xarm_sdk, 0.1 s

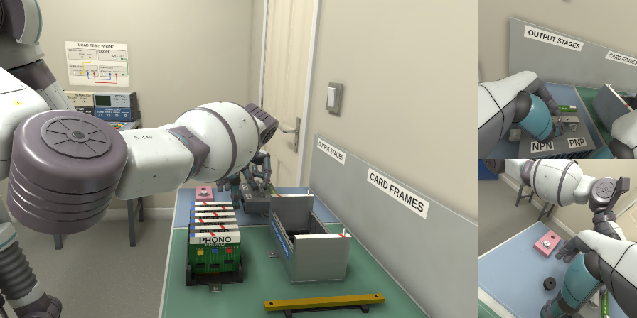R 631 58 56, -1 0 -100, -17 98 0, 102, tips 21 -2 153, 34 118 155, 9 123 154. L 731 117 60, 5 -74 -67, -100 -7 1, 3, tips 22 -41 153, 24 -72 155, 8 -56 78. Base. Camera 531 -760 407, 14 95 -28, 99 -14 4
right.set_servo_cartesian([630.6, 57.5, 56.4, 179.9, -0.4, -170.0])
right.set_gripper_position(727)
right.move_thumb(21.4, -1.7, 153.3)
right.move_index(33.5, 118.2, 154.8)
right.move_middle(9.0, 122.7, 154.4)
left.set_servo_cartesian([730.6, 117.4, 60.4, 179.5, -48.2, -85.8])
left.set_gripper_position(18)
left.move_thumb(21.6, -40.9, 152.9)
left.move_index(24.3, -71.9, 155.3)
left.move_middle(8.5, -55.8, 78.2)
base.move(0.0, 0.0, 0.0)

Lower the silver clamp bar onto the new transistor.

right.set_servo_cartesian([630.0, 57.4, 37.8, 179.9, -0.3, -169.9])
right.set_gripper_position(597)
right.move_thumb(21.3, 8.3, 153.2)
right.move_index(33.5, 108.2, 154.7)
right.move_middle(8.9, 111.7, 154.4)
left.set_servo_cartesian([730.7, 117.4, 61.4, 179.5, -48.2, -85.3])
left.set_gripper_position(24)
left.move_thumb(21.7, -40.3, 152.9)
left.move_index(24.4, -72.8, 155.3)
left.move_middle(8.5, -55.8, 78.1)
base.move(-0.1, -0.1, 0.0)
